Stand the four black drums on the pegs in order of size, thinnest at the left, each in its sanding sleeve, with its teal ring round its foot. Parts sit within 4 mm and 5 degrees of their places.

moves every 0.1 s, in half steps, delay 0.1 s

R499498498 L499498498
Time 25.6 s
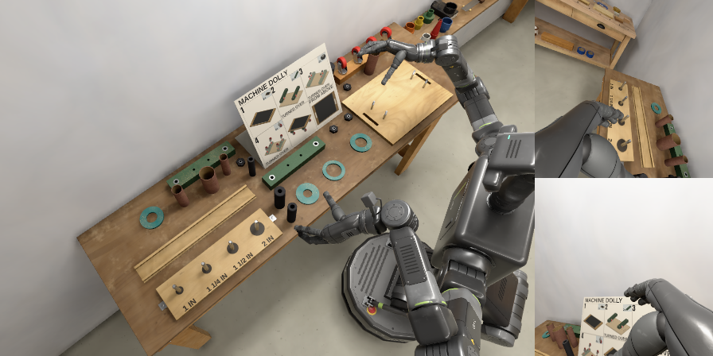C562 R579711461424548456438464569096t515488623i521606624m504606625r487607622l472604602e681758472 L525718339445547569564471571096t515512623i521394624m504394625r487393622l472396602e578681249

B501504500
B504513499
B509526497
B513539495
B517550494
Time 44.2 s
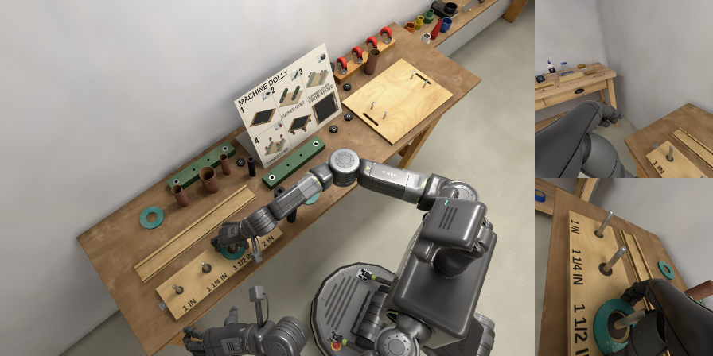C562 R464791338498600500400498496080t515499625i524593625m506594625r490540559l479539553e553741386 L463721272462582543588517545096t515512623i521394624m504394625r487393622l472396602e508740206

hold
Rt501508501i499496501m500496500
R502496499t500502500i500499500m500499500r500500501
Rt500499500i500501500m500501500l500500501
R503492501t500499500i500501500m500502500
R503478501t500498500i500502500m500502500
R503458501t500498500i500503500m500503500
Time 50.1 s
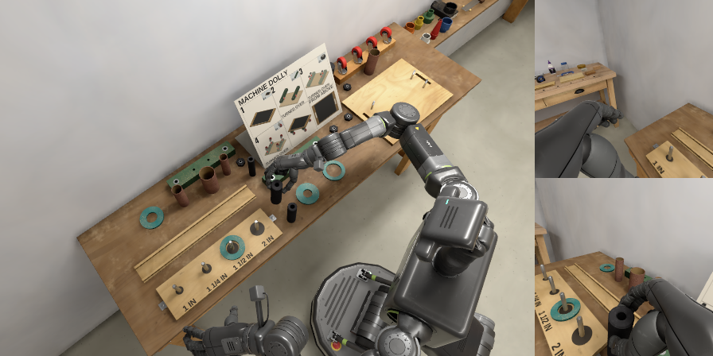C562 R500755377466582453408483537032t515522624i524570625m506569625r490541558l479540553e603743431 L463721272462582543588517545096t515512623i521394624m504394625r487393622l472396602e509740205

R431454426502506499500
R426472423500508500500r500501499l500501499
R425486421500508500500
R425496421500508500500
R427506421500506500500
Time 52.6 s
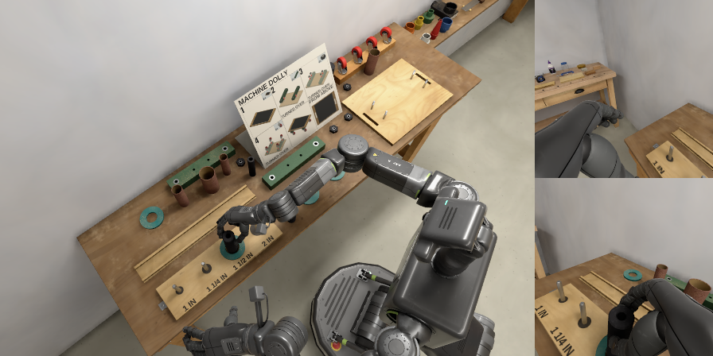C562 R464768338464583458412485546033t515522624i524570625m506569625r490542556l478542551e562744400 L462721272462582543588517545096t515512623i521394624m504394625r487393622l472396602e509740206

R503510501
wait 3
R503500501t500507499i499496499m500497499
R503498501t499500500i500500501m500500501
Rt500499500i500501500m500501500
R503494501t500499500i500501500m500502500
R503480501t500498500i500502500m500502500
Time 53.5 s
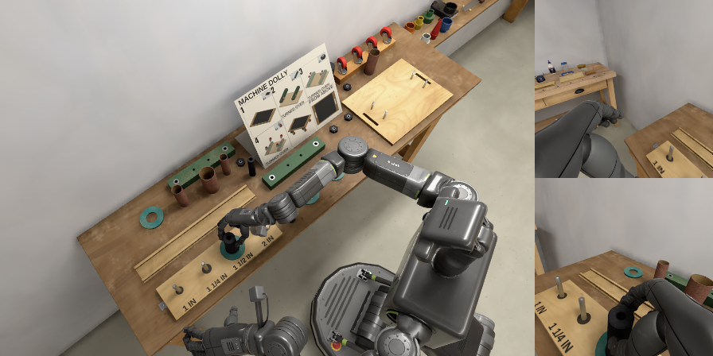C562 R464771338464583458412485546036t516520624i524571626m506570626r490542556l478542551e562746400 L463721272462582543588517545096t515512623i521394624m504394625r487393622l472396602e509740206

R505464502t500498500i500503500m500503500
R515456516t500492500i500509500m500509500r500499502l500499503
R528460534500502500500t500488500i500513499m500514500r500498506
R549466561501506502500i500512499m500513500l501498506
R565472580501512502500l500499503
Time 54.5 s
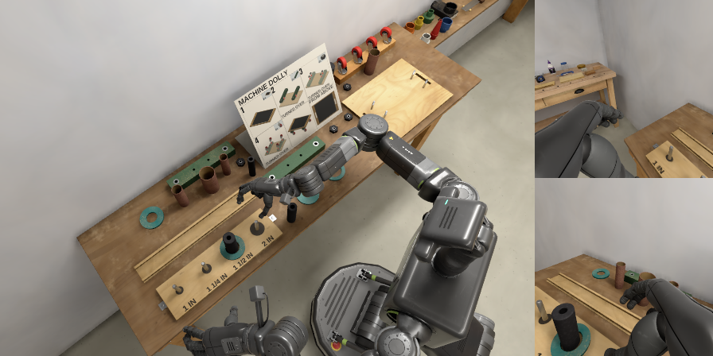C562 R483759363457583465421484559067t515506624i524587625m506587625r490540564l478540558e580741419 L463721272462582543588517545096t515512623i521394624m504394625r487393622l472396602e509740206

R578496594500526500500
R577496597500528500500
R576496593501530502500l500499501
R577496595501530502500
R578498592501530502500
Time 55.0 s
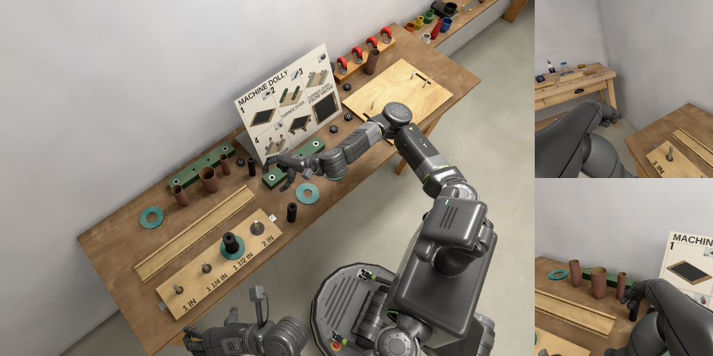C562 R501758387449582476437483576067t515506624i524587625m506587625r490540566l479540559e600741430 L463721272462582543588517545096t515512623i521394624m504394625r487393622l472396602e509740205

R577496597500532500500
R577498595500534500500
R576498593501534502500
R575500591501534502500
R574498594501534502500
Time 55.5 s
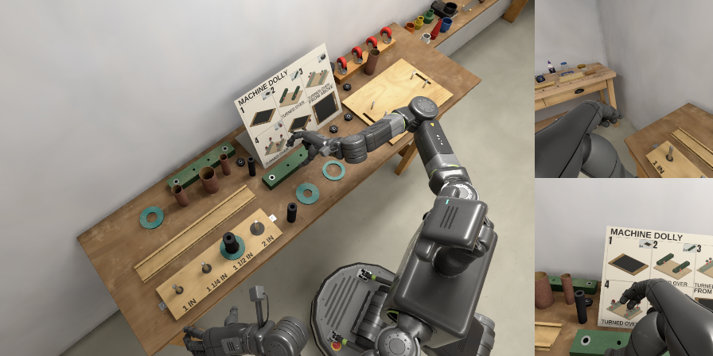C562 R520758411443582491460482590067t515506624i524587625m506587625r490540566l479539560e622740435 L463721272462582543588517545096t515512623i521394624m504394625r487393622l472396602e509740205

R574500594500534500500
R574500594501534502500
R574500594501534502500
R573500592501534502500
R574500594500536500500
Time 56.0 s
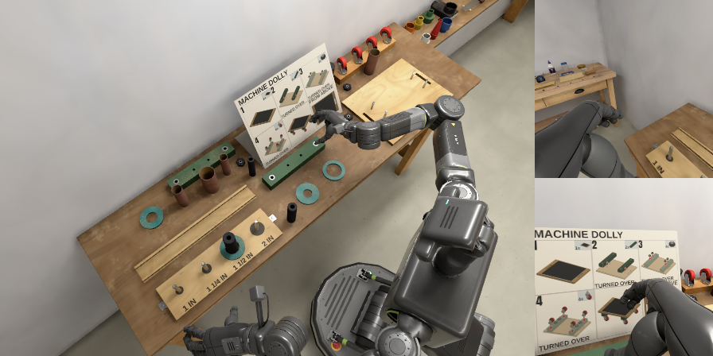C562 R538758435441581508488481598067t515506624i524587625m506587625r490540566l479539560e642739434 L463721272462582543588517545096t515512623i521394624m504394625r487393622l472396602e509740205

R574502594501536502500
R574502594501536502500
R571502593501534502500
R571500593501534502500
R572502595501534502500
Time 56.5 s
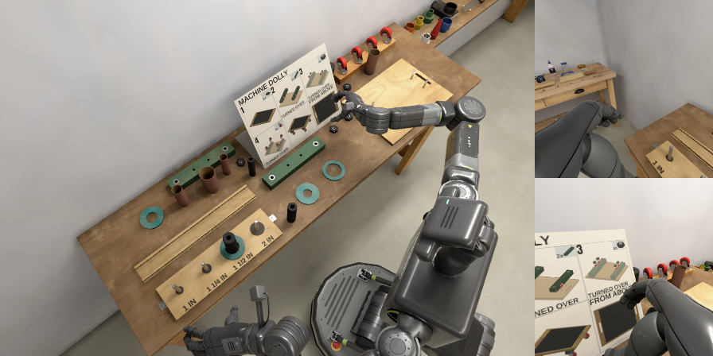C562 R556759459445580525518482597067t515506624i524587625m506587625r490540566l479539560e656737431 L463721273462582543588517545096t515512623i521394624m504394625r487393622l472396602e509740205

R572502595501534502500
R571502593500532500500
R571502593500530500500
R571502593501530502500
R571502593501530502500
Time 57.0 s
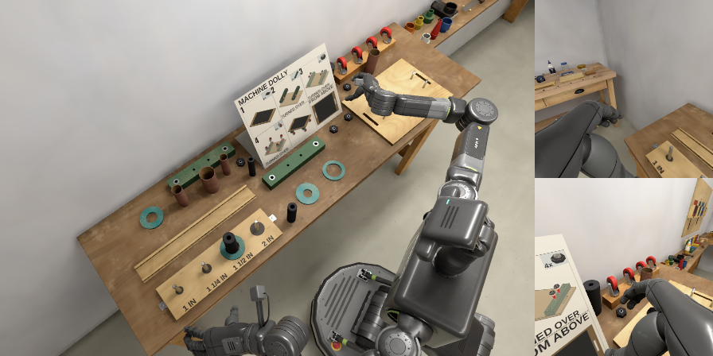C562 R575760483454579539544482588067t515506624i524587625m506587625r490540566l479539560e663735428 L463721273462582543588518545096t515512623i521394624m504394625r487393622l472396602e509740205

R571504593501528502500
R570504595500528500500
R572502595503526501500
R570502593503524501500
R569502592502524499500
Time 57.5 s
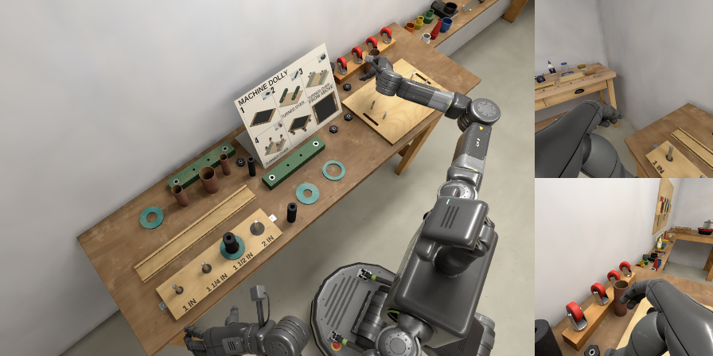C562 R593761507463579550564483575067t515506624i524587625m506587625r490540566l479539560e664735428 L463721273462582543588518545096t515512623i521394624m504394625r487393622l472396602e509740205

R566502590500522500500
R556502575501516502500
R543500558501512502500
R524498529
R508496510
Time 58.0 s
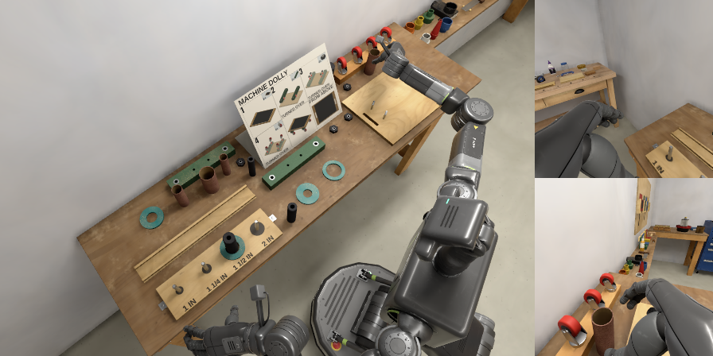C562 R609762528471578555575484564067t515506624i524587625m506587625r490540566l479539560e659737430 L463721273462582543588518545096t515512623i521394624m504394625r487393622l472396602e509740205

hold
hold
hold
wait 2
R495498498
R494498496
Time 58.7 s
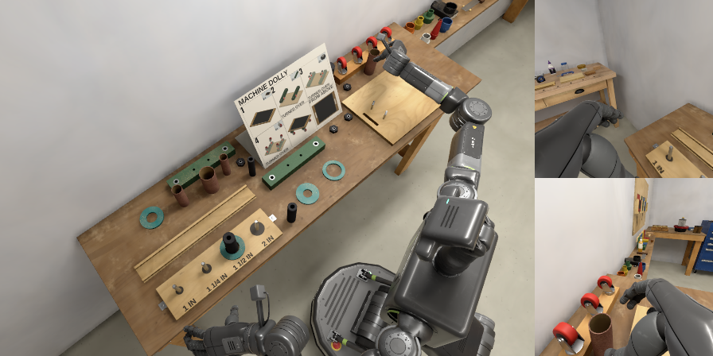C562 R610762529471578555576483563067t515506624i524587625m506587625r490540566l479539560e659737430 L463721273462582543588518545096t515512623i521394624m504394625r487393622l472396602e509740205

hold
hold
hold
R497512510
R493526522
R488540530501502497500
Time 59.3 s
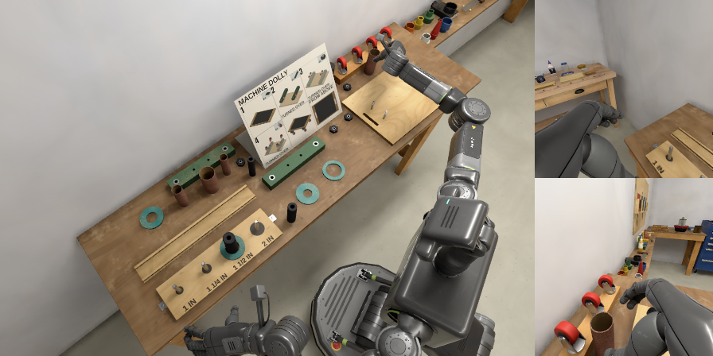C562 R609764530471578555576483563067t515506624i524587625m506587625r490540566l479539560e658737430 L463721273462582543588518545096t515512623i521394624m504394625r487393622l472396602e509740205

R487540533
R486540531
R486536526
R490528519
R492518512
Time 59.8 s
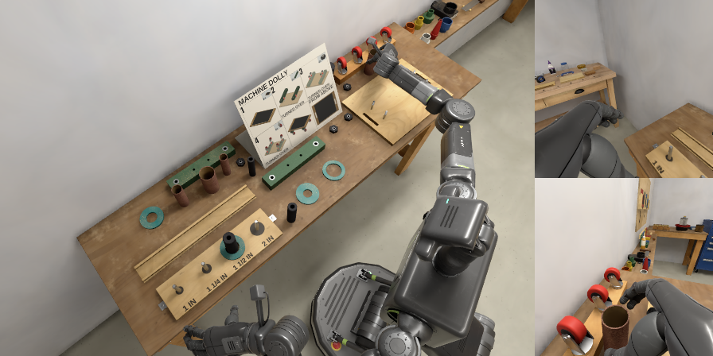C562 R606774538473578556576482562067t515506624i524587625m506587625r490540566l479539560e649742433 L463721273462582543588518545096t515512623i521394624m504394625r487393622l472396602e509740205

R496506506
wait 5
R501496497
hold
hold
R502496499
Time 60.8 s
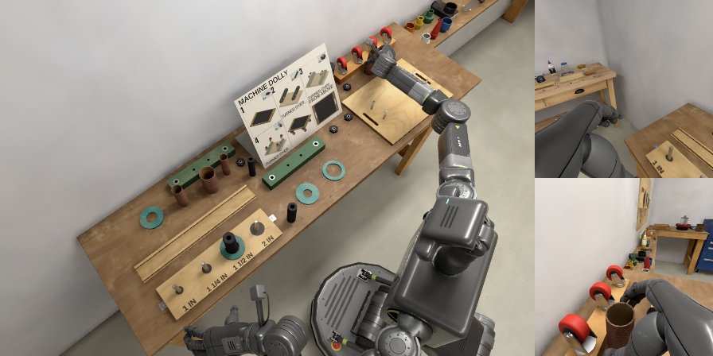C562 R605775539473578556576482562067t515506624i524587625m506587625r490540566l479539560e646743433 L463721273462582543588518545096t515512623i521394624m504394625r487393622l472396602e509740205

hold
hold
Rt500505500i500493500m500494500
Rt500511500i500488500m500489500
Rt500512500i500487500m500488500
Rt500511500i500488500m500488500
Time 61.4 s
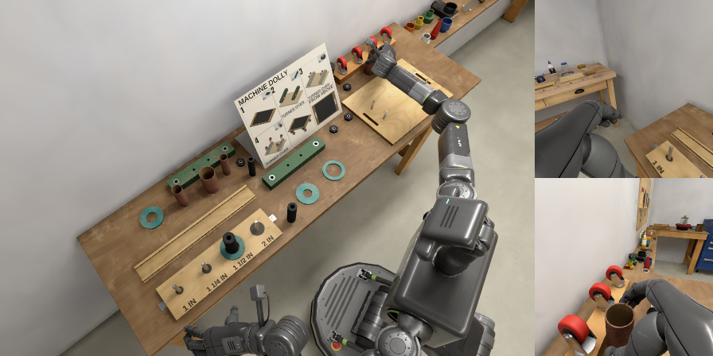C562 R605775539473578556576482562057t515510625i524581625m506582625r490540566l479539560e646743433 L463721273462582543588518545096t515512623i521394624m504394625r487393622l472396602e509740205

Rt500510500i500490500m500490500
Rt500497500i500501500m500495500
Rt500501499i499499499m500499499
R499498498t501507499i499498500m500499499r500500499l500500499
Rt501512498i499495499m500497498r500500497l501500497
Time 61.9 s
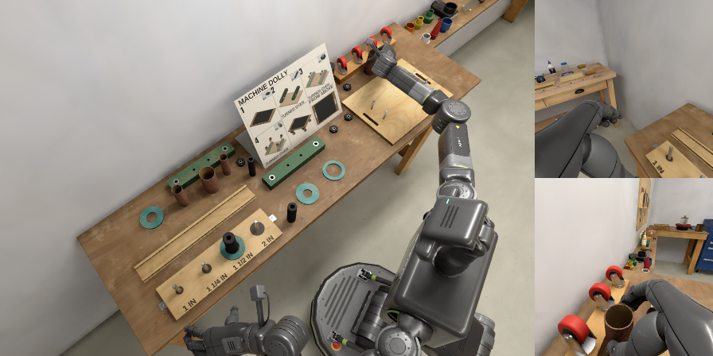C562 R605775539473578556576482562042t515515625i524573625m506571626r490540566l479539560e646743433 L463721273462582543588518545096t515512623i521394624m504394625r487393622l472396602e509740205

Rt501512499m500496499
R499486496i499494499r500500497l501501497
R498464494t500511498i499493499m500494499r500500497l501500497
R493438481501498502500l500500498
R482420458500494500500i500493499r500500497l500500498
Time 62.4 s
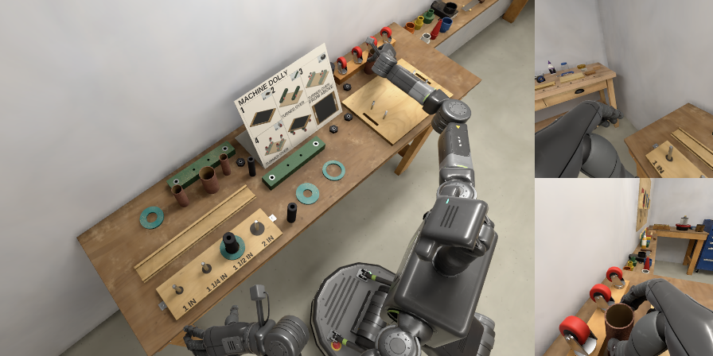C562 R605773539473578556576482562039t515518625i523573625m507571625r491540562l479540556e647742433 L463721273462582543588518545096t515512623i521394624m504394625r487393622l472396602e509740205

R471418434500490500500
R462428416500486500500t501512498r499501497l500501498
R456438406500484500500
R452450401500482500500
R451458399498480501500r500501498l500501499
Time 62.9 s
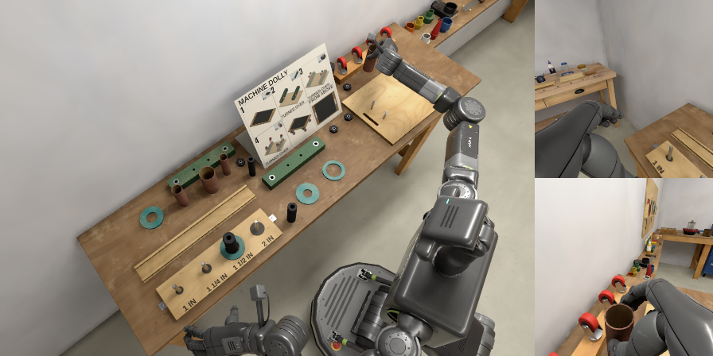C562 R598755523468578554571482568038t514518624i524572625m507570625r490541558l479540553e656738431 L463721273462582543588518545096t515512623i521394624m504394625r487393622l472396602e509740205

R450464397498478501500
R448468398497478499500
R446470396499478498500t502512498r500502499l500501499
R443472395500476500500
R443476395500476500500
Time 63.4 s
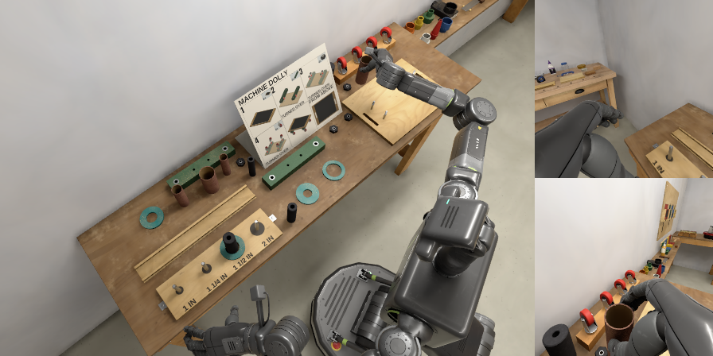C562 R585747498459578547558482580038t515518624i524572625m507570625r490542556l478541551e661735429 L463721273462582543588518545096t515512623i521394624m504394625r487393622l472396602e509740205

R443478395498474501500
R441480396497474499500
R440482399497474499500
R438482399498472501500
R438484399498472501500e464498513
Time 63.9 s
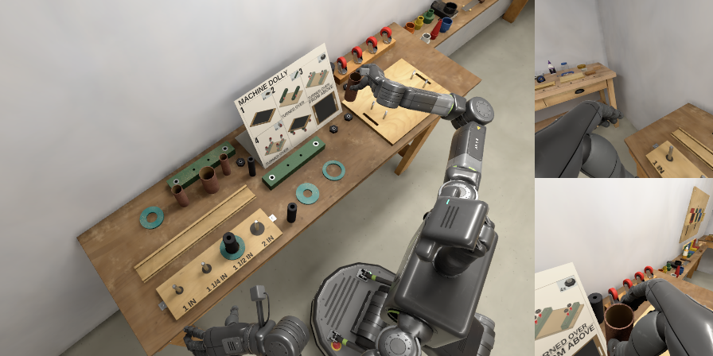C562 R571742472451579537540482590038t515518624i524572625m507570625r490543556l478542551e658735430 L463721273462582543588518545096t515512623i521394624m504394625r487393622l472396602e509740205

R438484399500472500500
R440484403499472498500
R437488402499472498500
R435488403498472501500
R434490403498472501500
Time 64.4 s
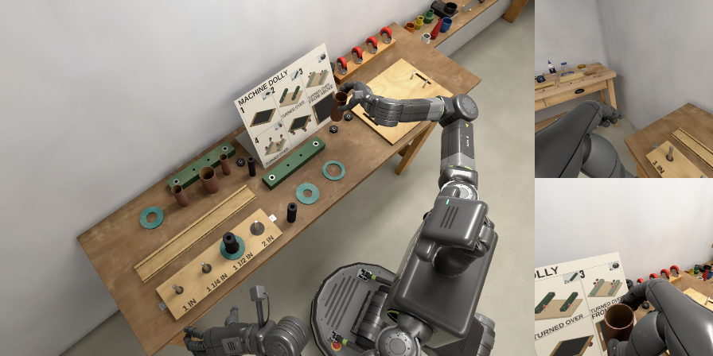C562 R555738447444579524517482597038t515518624i524572625m507570625r490543556l478542551e647736434 L463721272462582543588518545096t515512623i521394624m504394625r487393622l472396602e509740206

R434488403500472500500
R432490406500472500500
R432490406500472500500
R431492408497472499500e415488496
R430492407499470498500e420474492
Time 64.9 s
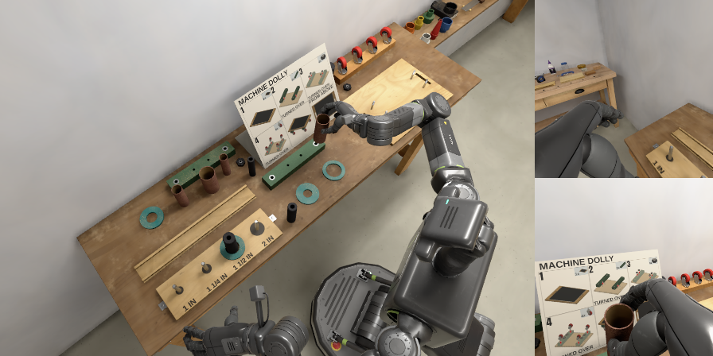C562 R538736423440579510494483598038t515518624i524572625m507570625r490543556l478542551e626736436 L463721272462582543588517545096t515512623i521394624m504394625r487393622l472396602e509740206

R429492409500472500500e423474488
R429494409500472500500e416482481
R427494410498474501500
R425496409498474501500
R426494411498474501500
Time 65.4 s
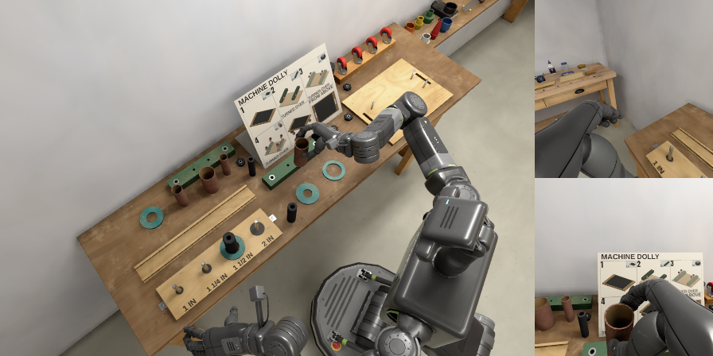C562 R520735399440580496471483594038t515518624i524572625m507570625r490543556l478542551e604731432 L463721272462582543588517545096t515512623i521394624m504394625r487393622l472396602e509739205

R424496411500474500500
R424496413500474500500
R425498415500476500500
R423498416499476503500
R423498416499478503500
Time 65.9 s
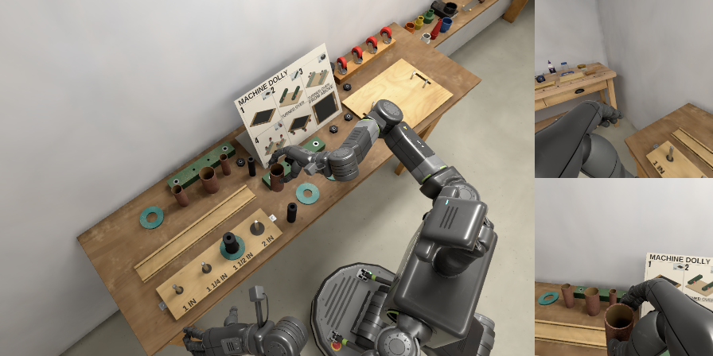C562 R500734377443580482451484586038t515518624i524572625m507570625r490543556l478542551e584730422 L462721272462582543588517545096t515512623i521394624m504394625r487393622l472396602e509740205

R421500416499478503500
R421500416500480500500
R420504419500480500500
R420504419498482501500
R421508421499484503500
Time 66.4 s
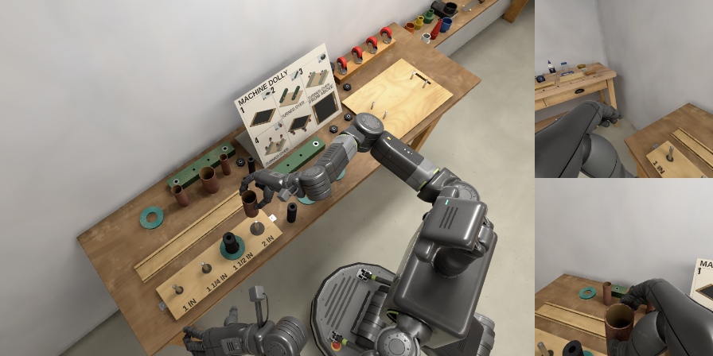C562 R480735355448581472436484575038t515518624i524572625m507570625r490543556l478542551e568728408 L462721272462582543588517545096t515512623i521394624m504394625r487393622l472396602e509739206

R431510430499486503500e451508433
R445516446501488502500
R466514468
R487506488
hold
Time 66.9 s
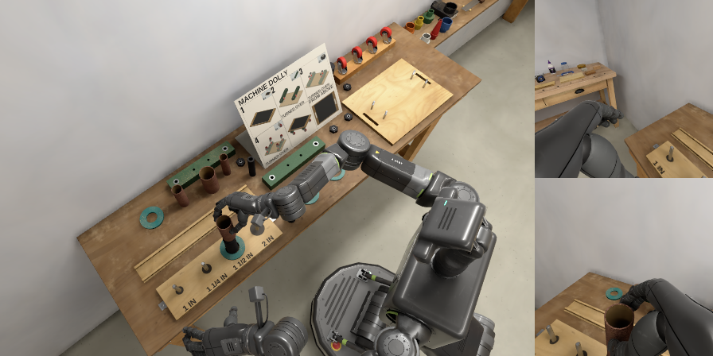C562 R464739339451580466428484567038t515518624i524572625m507570625r490543556l478542551e557729394 L462721272462582543588517545096t515512623i521394624m504394625r487393622l472396602e508740206

R503498503498500501500
R503496501
hold
hold
hold
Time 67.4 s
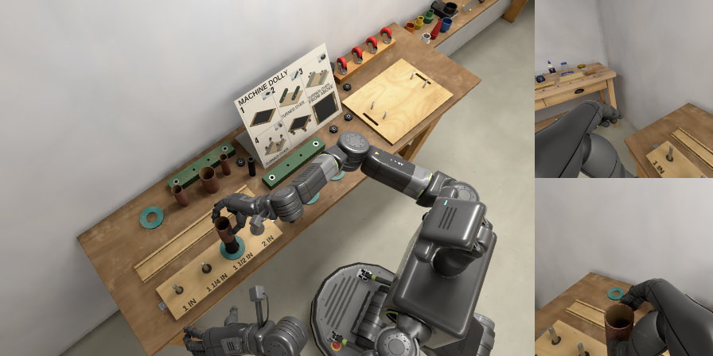C562 R463739338451580466428485567038t515518624i524572625m507570625r490543556l478542551e557730393 L463721272462582543588517545096t515512623i521394624m504394625r487393622l472396602e508740206

R505498502
R508498503
hold
hold
hold
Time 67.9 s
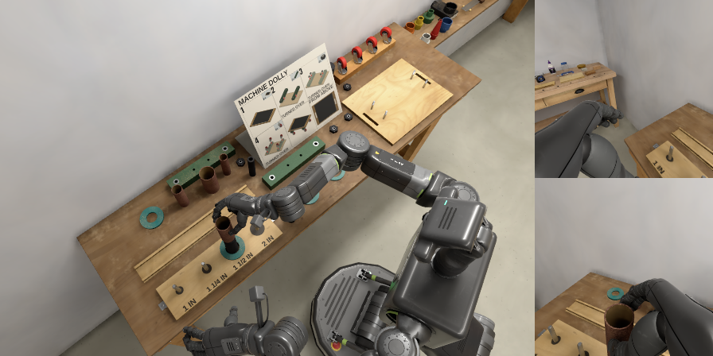C562 R464739339451580466428485567038t515518624i524572625m507570625r490543556l478542551e557730394 L463721272462582543588517545096t515512623i521394624m504394625r487393622l472396602e508740206

R504506500
R506516500499500503500
R505522502
R505520502
R503522501
R502528499
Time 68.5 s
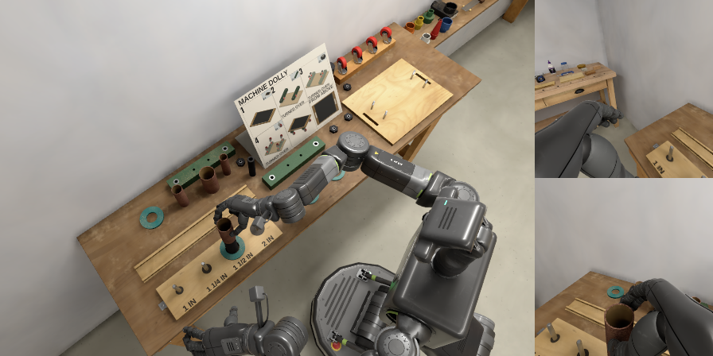C562 R464743339450579465428484568038t515518624i524572625m507570625r490543556l478542551e558732395 L463721272462582543588517545096t515512623i521394624m504394625r487393622l472396602e508740206

R503546501
R503560501
R503570503
R503572503t500512499m499496499
R505568502
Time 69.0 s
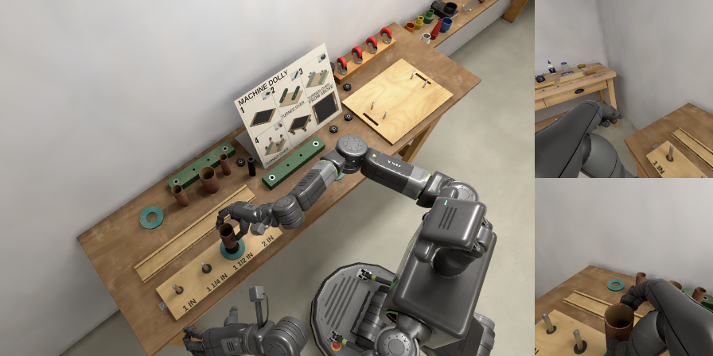C562 R464755339450579465428484568038t515518624i524572625m507570625r490543556l478542551e559739396 L463721272462582543588517545096t515512623i521394624m504394625r487393622l472396602e508740206

R504560500
R503542501e503532497
R503530501
R503520501
R503518501
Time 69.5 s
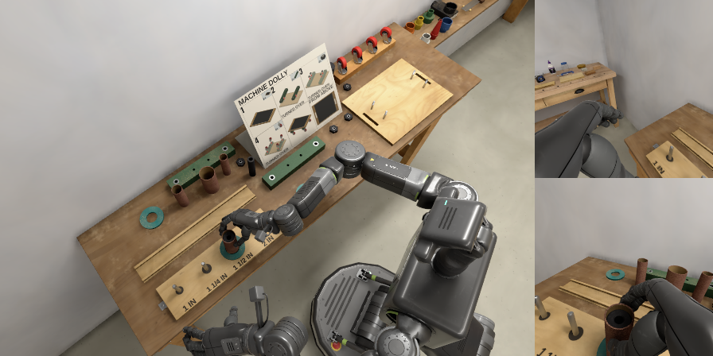C562 R464769339450579465428484568038t515518625i524572625m506570625r490543556l478542551e560747397 L463721272462582543588517545096t515512623i521394624m504394625r487393622l472396602e508740206

hold
R503502501
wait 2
R503500501t499506499i499496499m500498499
R503498501t499500500i500499500m500499500
Rt500499500i500501500m500501500
R503494501t500498500i500502500m500502500
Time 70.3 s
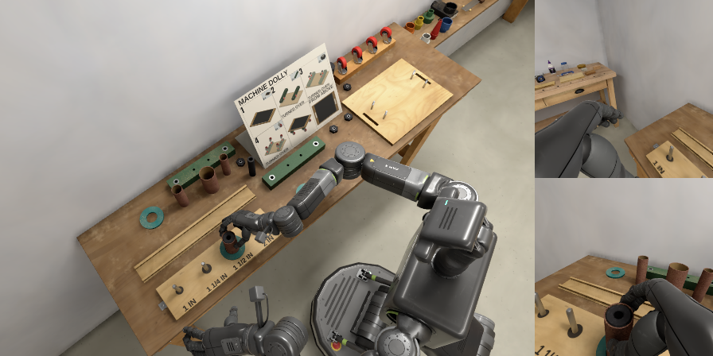C562 R464771339450579465428484568040t516517625i524573625m506571625r490543556l478542551e560749397 L463721272462582543588517545096t515512623i521394624m504394625r487393622l472396602e508740206

R503480501t500498500i500502500m500503500
R505462502t500498500i500503500m500503500
R519452512500498500500t500494500i500508500m500510500r500498504l500498503
R536454527502496499500t500489500i500513500m500514500l500499503
R560460550507492495500t499485500i499516500m500517500r500498507l501498506
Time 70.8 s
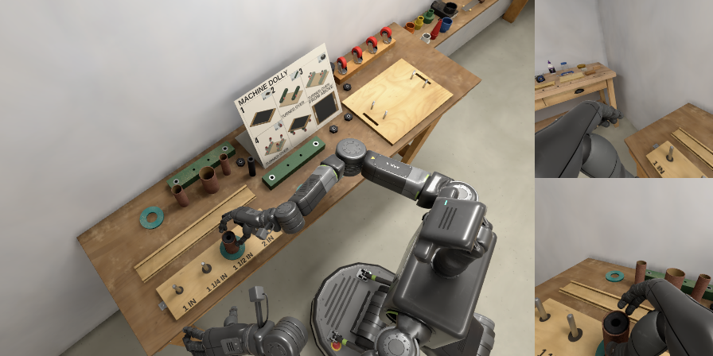C562 R466765340450579465428484567052t516512625i524580626m506579626r490542558l478541552e560746398 L462721272462582543588517545096t515512623i521394624m504394625r487393622l472396602e508740206

R580470566510490492500t499484500i499517500m500517500r500500504l501500503
R593480576514486491500t500486499i499515500m500515500r500500504l500500503
R595490575513484489500t500492499l500500502
R593494576515482488500r500500502
R593496576517482487500r500500502
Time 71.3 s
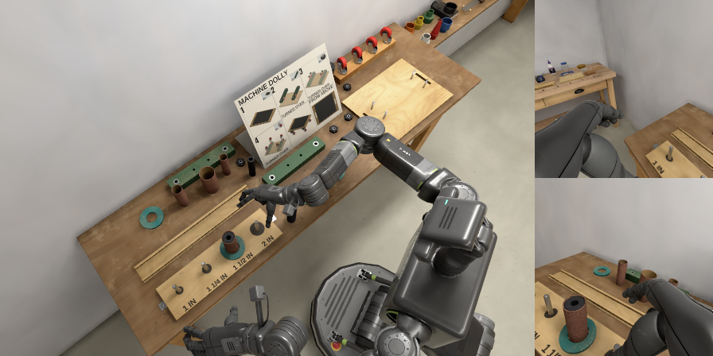C562 R486760357459586468420484558095t515492624i523603625m506601626r490541564l478540558e575740415 L463721272462582543588517544096t515512623i521394624m504394625r487393622l472396602e508740206

R593498576518480487500l500500501
R595500575518480487500r500499501
R593502576518480485500r500499501
R593504576520480484500l501499501
R593506576520480484500
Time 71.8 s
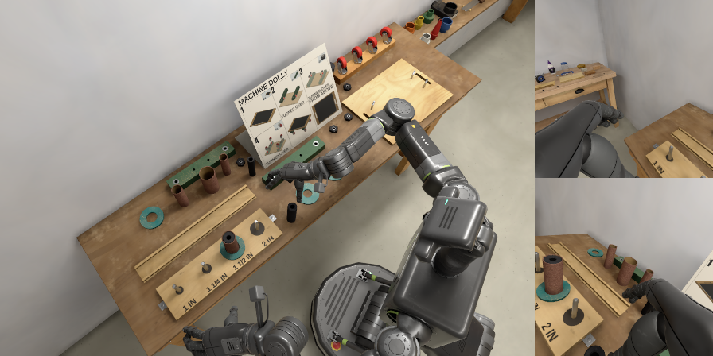C562 R509760376474594477410485541095t515491624i523602626m506602626r490540566l478540559e598736430 L463721272462582543588517545096t515512623i521394624m504394625r487393622l472396602e509740206

R594506573518480487500
R594506573518480487500
R592506574518480487500
R593508576517482487500
R593508576517482487500
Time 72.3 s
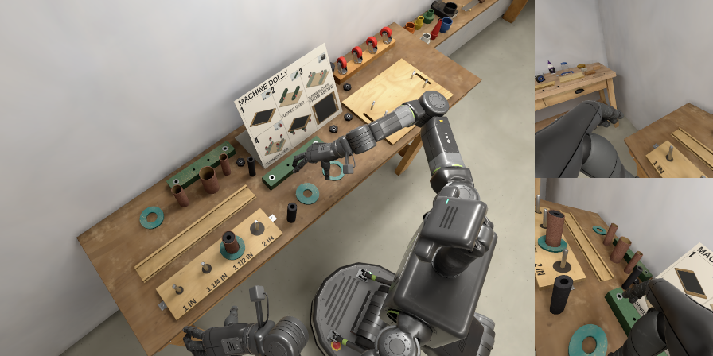C562 R533762395488599489403491523095t515491624i523602626m506602626r490540566l479539560e625734436 L463721272462582543588517545096t515512623i521394624m504394625r487393622l472396602e509740206

R592510574515484488500
R589510571514486491500
R576510559510488492500
R558508546508492493500
R531502527
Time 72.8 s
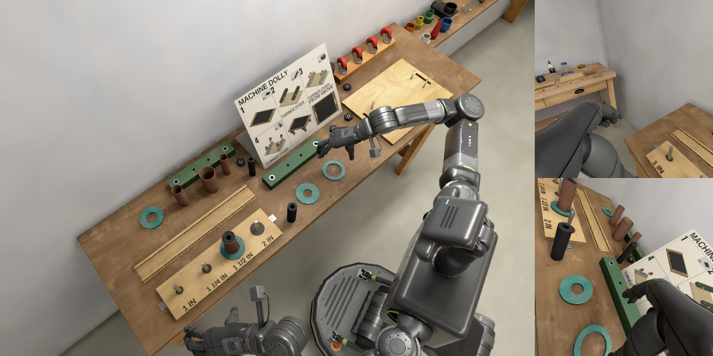C562 R554765412497600499401497510095t515491624i523602626m506602626r490540566l479539560e652734432 L463721272462582543588517545096t515512623i521394624m504394625r487393622l472396602e509740206

R511500511
hold
hold
hold
hold
hold
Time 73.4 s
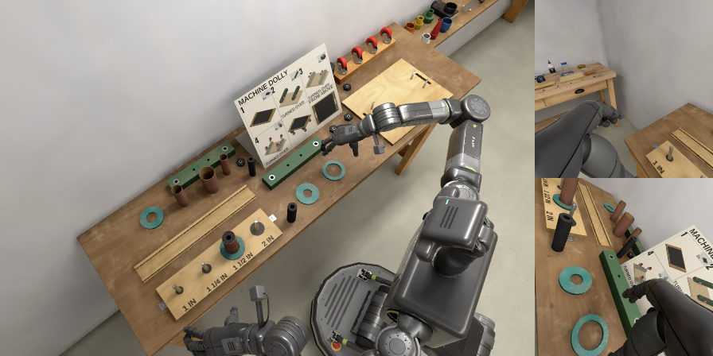C562 R557766414498600500401498510095t515491624i523602626m506602626r490540566l479539560e656734431 L463721272462582543588517545096t515512623i521394624m504394625r487393622l472396602e509740206

R497500499
hold
R497500499
hold
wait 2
R500524500
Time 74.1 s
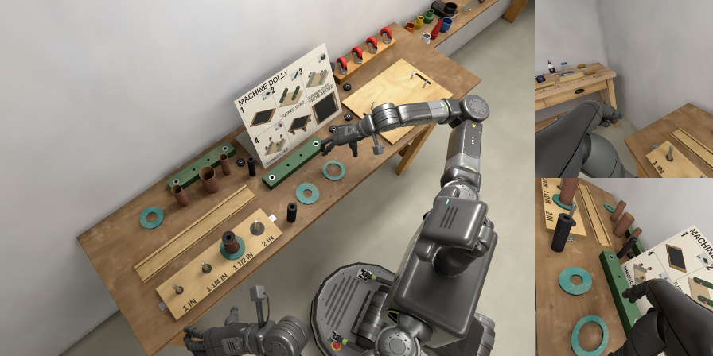C562 R556766414498600500401498510095t515491624i523602626m506602626r490540566l479539560e656734431 L463721272462582543588517545096t515512623i521394624m504394625r487393622l472396602e509740206

R500554500
R500586500500498500500
R498598501
R498602501
R498590501
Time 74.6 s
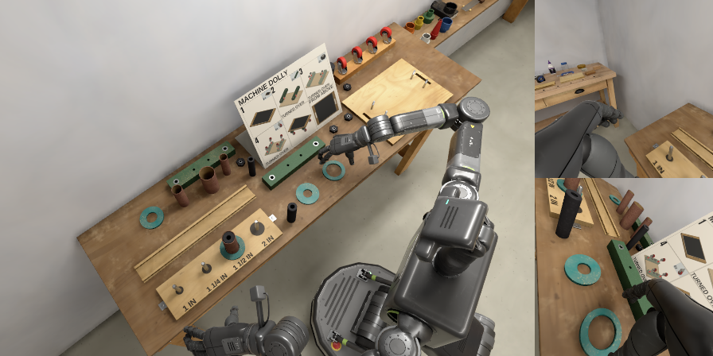C562 R556783414498600500400498509095t515491624i523602626m506602626r490540566l479539560e657737430 L463721272462582543588517545096t515512623i521394624m504394625r487393622l472396602e509740206

R497568499
R497544499
R500520500
hold
Rm500501500
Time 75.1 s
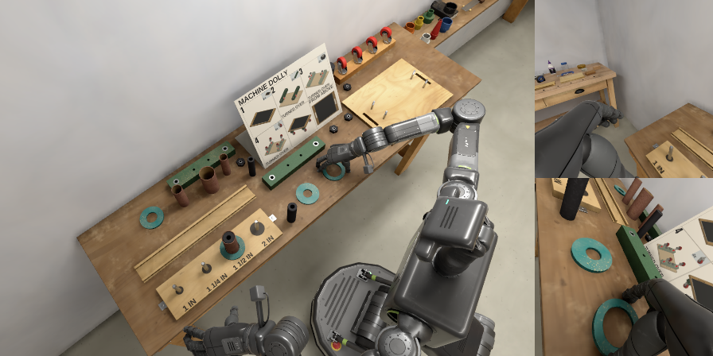C562 R555796414498600500400498509096t515491624i523602626m506602625r490540566l479539560e657739431 L463721272462582543588517545096t515512623i521394624m504394625r487393622l472396602e509740206

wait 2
Rt500506500i500497500m500495500
Rt500512500i500491500m500489500
Rt500513500m500488500
Rt500513500i501495498m500488500
Rt500503501i500505499m500499500
